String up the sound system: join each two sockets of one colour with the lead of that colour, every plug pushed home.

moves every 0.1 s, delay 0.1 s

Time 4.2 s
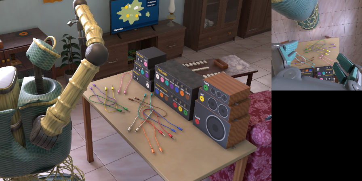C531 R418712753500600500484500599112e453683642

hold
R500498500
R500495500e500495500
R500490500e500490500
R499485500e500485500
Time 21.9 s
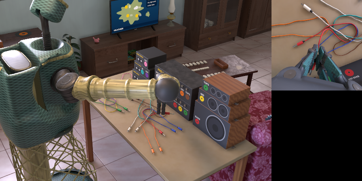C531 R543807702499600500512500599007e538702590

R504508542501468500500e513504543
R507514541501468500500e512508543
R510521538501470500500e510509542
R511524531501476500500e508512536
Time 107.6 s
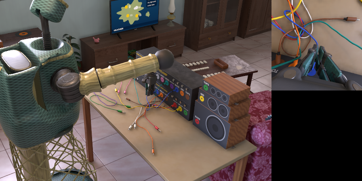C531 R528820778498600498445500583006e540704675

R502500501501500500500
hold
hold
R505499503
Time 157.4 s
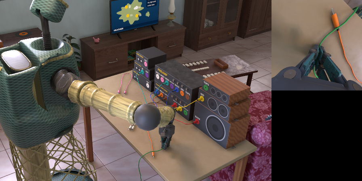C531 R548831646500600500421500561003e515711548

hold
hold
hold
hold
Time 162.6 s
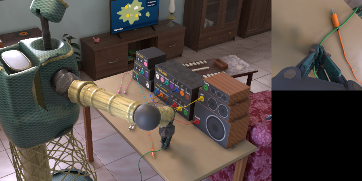C531 R548831646500600500421500561003e515711548

hold
hold
hold
hold
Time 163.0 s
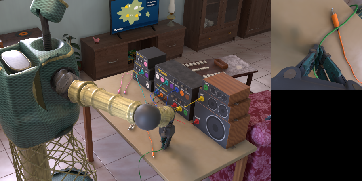C531 R548831646500600500421500561003e515711548

hold
hold
hold
hold
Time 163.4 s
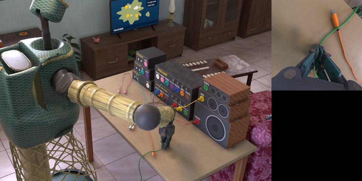C531 R548831646500600500421500561003e515711548

hold
hold
hold
hold
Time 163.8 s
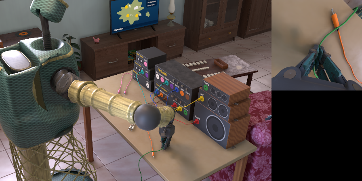C531 R548831646500600500421500561003e515711548

hold
hold
hold
hold
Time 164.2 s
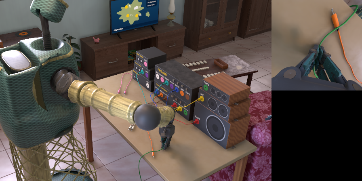C531 R548831646500600500421500561003e515711548

hold
hold
hold
hold
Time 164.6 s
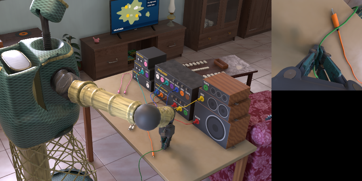C531 R548831646500600500421500561003e515711548

hold
hold
hold
hold
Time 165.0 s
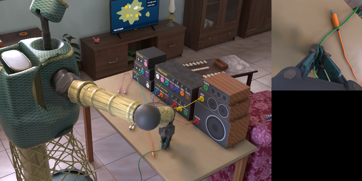C531 R548831646500600500421500561003e515711548

hold
hold
hold
hold
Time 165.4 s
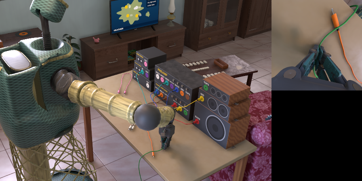C531 R548831646500600500421500561003e515711548

hold
hold
hold
hold
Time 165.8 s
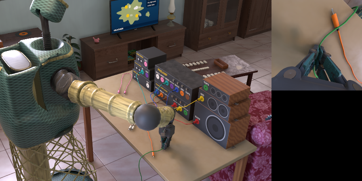C531 R548831646500600500421500561003e515711548

hold
hold
hold
hold
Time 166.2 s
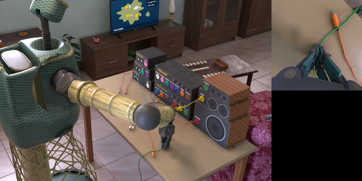C531 R548831646500600500421500561003e515711548

hold
hold
hold
hold
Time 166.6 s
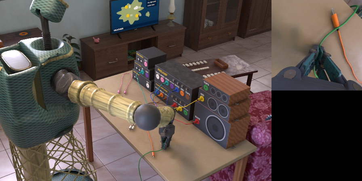C531 R548831646500600500421500561003e515711548

hold
hold
hold
hold
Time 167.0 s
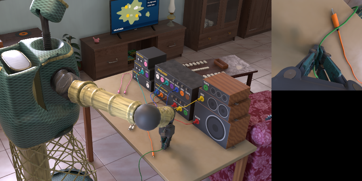C531 R548831646500600500421500561003e515711548

hold
hold
hold
hold
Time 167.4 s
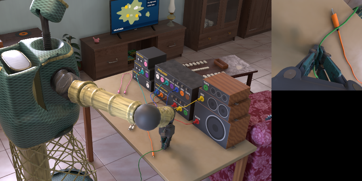C531 R548831646500600500421500561003e515711548

hold
hold
hold
hold
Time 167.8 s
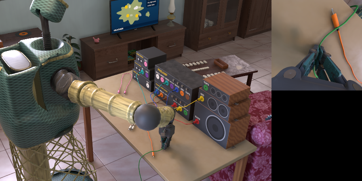C531 R548831646500600500421500561003e515711548

hold
hold
hold
hold
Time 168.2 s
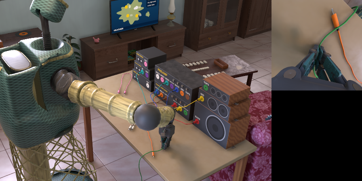C531 R548831646500600500421500561003e515711548

hold
hold
hold
hold
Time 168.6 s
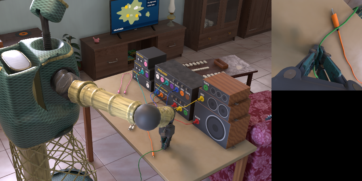C531 R548831646500600500421500561003e515711548

hold
hold
hold
hold
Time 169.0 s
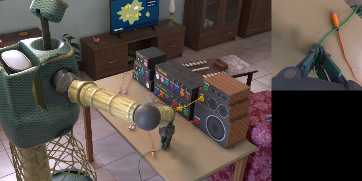C531 R548831646500600500421500561003e515711548

hold
hold
hold
hold
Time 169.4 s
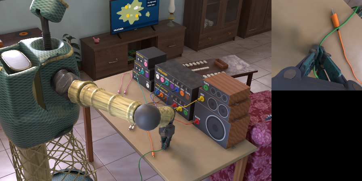C531 R548831646500600500421500561003e515711548

hold
hold
hold
hold
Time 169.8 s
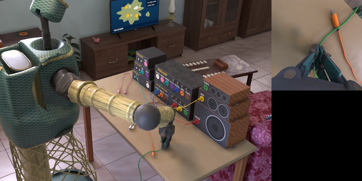C531 R548831646500600500421500561003e515711548

hold
hold
hold
hold
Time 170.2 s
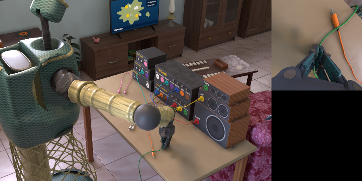C531 R548831646500600500421500561003e515711548

hold
hold
hold
hold
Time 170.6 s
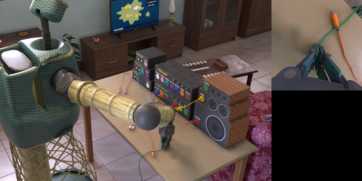C531 R548831646500600500421500561003e515711548

hold
hold
hold
R504484497500503500500
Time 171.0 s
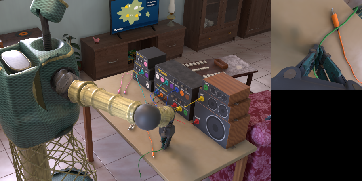C531 R548831646500600500421500561003e515711548

R508467493500507500500
R511454490500510500500
R514447488500511500500
R517441488499512500500
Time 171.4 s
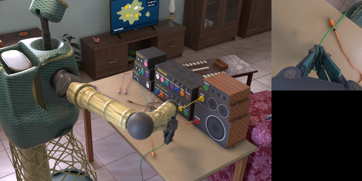C531 R552816642500600501428500569003e507716540

R517439487499513500500
R518438486499513500500
R518438485499513500500
R518437484499513500500
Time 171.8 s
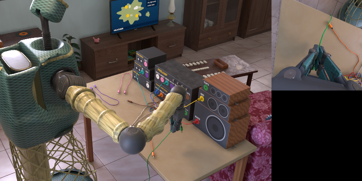C531 R560789636500600501442499582003e499730532

R518438484499513501500
R519438484499513501500
R520438483499513500500
R520439483499512500500e506478504
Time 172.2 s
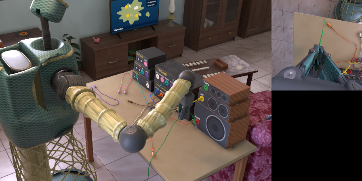C531 R568763629499600501459499591003e499728532

R520439483499512500500e508477506
R521439484499512500500e508475508
R523435484499512499500
R522436486499511499500
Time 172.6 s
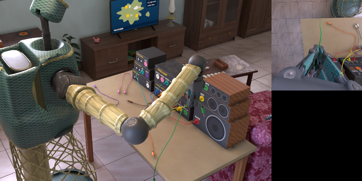C531 R577737621499600501476499597003e502718535

R521438488499510500500
R521439492499508500500
R521443496499506499500
R517450500499505499500
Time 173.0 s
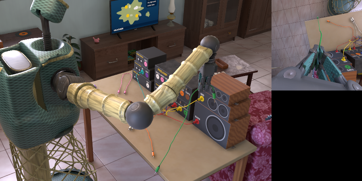C531 R587711616499600500489499599003e506702541

R512457504500503499500
R507468511500502499500
R501478517
R494491522
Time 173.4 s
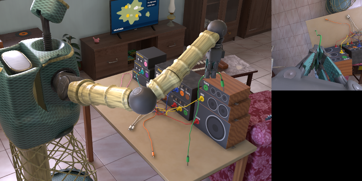C531 R592695618499600500494500600003e508688549

R487503525500499500500
R483515526500498500500
R480523525500497500500
R479534523501496500500
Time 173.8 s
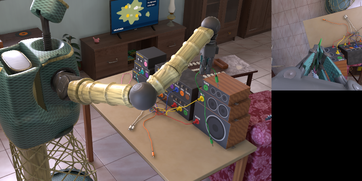C531 R586697629500600499492501600003e509685551

R478543521501495501500
R478551519501494501500
R478557518501494501500
R477558519501493501500
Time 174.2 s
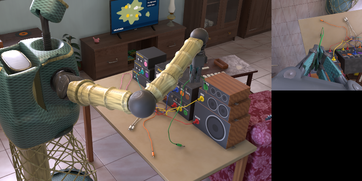C531 R577717638500600499484501599003e509693547

R477559519500492500500
R479559519500491500500
R481560519501491500500
R483561519501490500500
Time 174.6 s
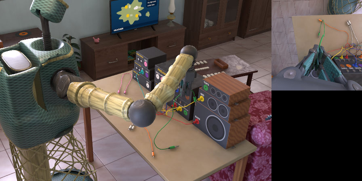C531 R568743646500600499472501596003e509702544

R485560520501489500500
R487560522501489501500
R488559525500488500500
R488558527500487500500
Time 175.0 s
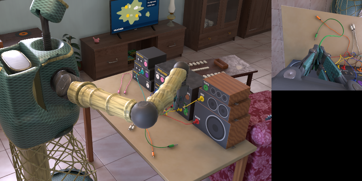C531 R562769655499600500457500590003e511706546

R488558527501487500500
R489559526501487499500
R489560524501486499500
R487560518501486500500
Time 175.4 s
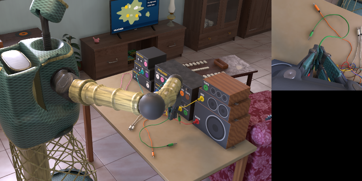C531 R556795667500600499440501580003e520702557

R484561510501488500500
R483556499501490500500
R482549489501493500500
R485537485501496500500
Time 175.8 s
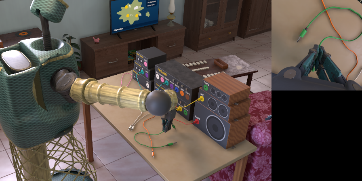C531 R550820669499600499427500569003e527705567

R489524487500497499500
R494512492
R497504498500500500500
R499500500
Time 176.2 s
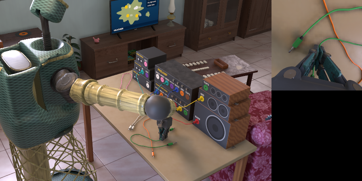C531 R546830665500600500425500566003e527709564

hold
hold
hold
R500500500500500500527
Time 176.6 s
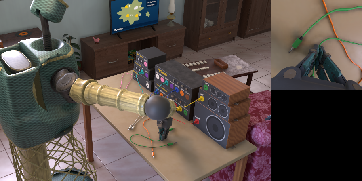C531 R546830665500600500425500566003e527709564

hold
hold
hold
R499497501500500500540
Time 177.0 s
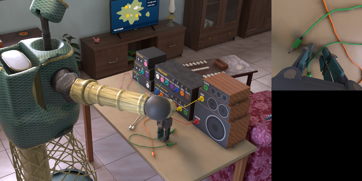C531 R546830664500600500425500566030e526709564

R499490501500500500540
R500483500500500500539e494500491
R500477500e492500488
R500474501
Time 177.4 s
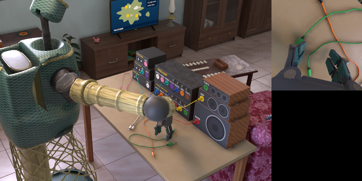C531 R546825664500600500425500566079e525709562

R499475501
R499480501
R500490500
hold
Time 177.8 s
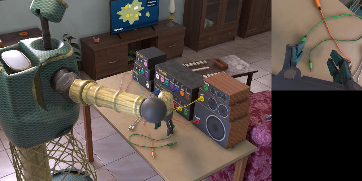C531 R546815665500600500425500566080e522708558

hold
hold
R504492503500498500460
R510488506500494500460
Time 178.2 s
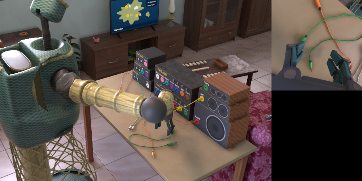C531 R546815664500600500425500566080e522708558

R519498511500487500460
R525512514500480500475
R524521513500480500500
R518524510500483499500
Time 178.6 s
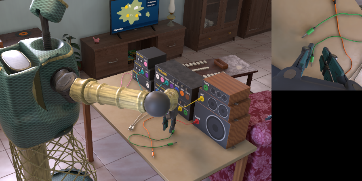C531 R555816669499600500412499548030e526705564

R509520505500490499500
R503514502
R501508501
R501504501
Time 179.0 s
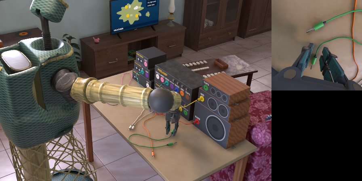C531 R558824671500600500407500537030e531705572

hold
hold
hold
R498505500500500500497
R497511501
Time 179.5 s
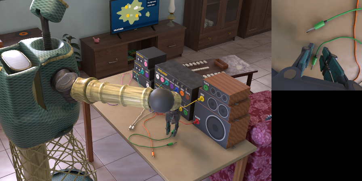C531 R559825672500600500407500537030e531705573

R498513501500501500500
R499511501
R499507500
R499504500
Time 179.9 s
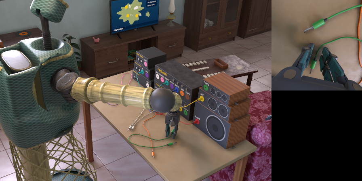C531 R558830672500600500407500538030e532706575

hold
hold
hold
hold
R499501501500500500490
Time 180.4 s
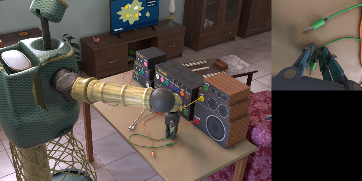C531 R558831672500600500407500538027e533707575

R500501501500500500490
R500501500500500500490
R500501500500500500483
hold
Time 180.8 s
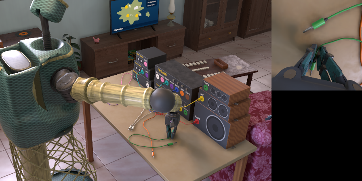C531 R558831672500600500407500538009e533707575

hold
R499492501499502500500
R499479503499506500500e496495494
R499465509500513500500e495492494
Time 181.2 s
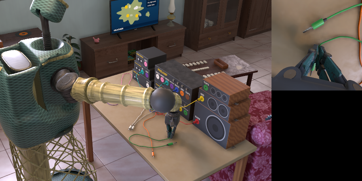C531 R558829672500600500408500540006e532706575

R498454518500522500500
R498459532500528500500
R498476548499530500500
R501498554499526500500
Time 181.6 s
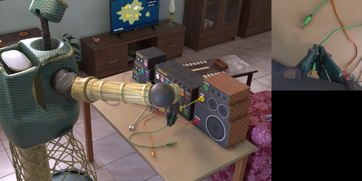C531 R557812682500600500428500569006e532700576

R505517551500517500500
R509524540501509500500
R513520529
R515512519
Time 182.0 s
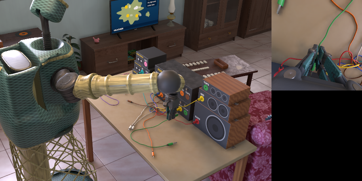C531 R560819702499600499445501584006e541697601

R513505512
R509501507
hold
R501500500
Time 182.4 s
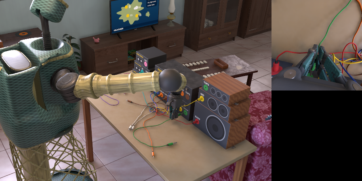C531 R565821707500600500445500584006e543699608

hold
hold
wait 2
R501500502500504500500
R503501504500507500500
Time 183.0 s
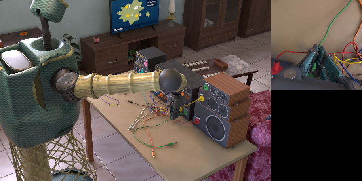C531 R565821707500600500445500584006e543699608

R505501504
R505500504
R505499504500501500500
R505499504
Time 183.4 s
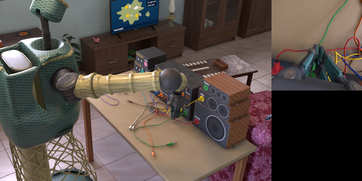C531 R567821708500600500450500587006e543700610

R503499502500500500500
hold
hold
hold
R504500504
